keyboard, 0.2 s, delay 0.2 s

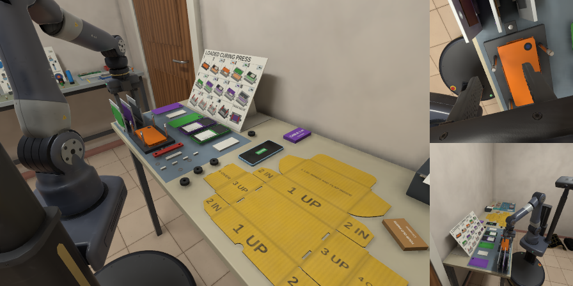R -358 314 838, 0 100 0, 80 0 59, 56. Base. Camera 445, -4 51 86, 100 7 0

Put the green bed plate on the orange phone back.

> a32 r20 w16
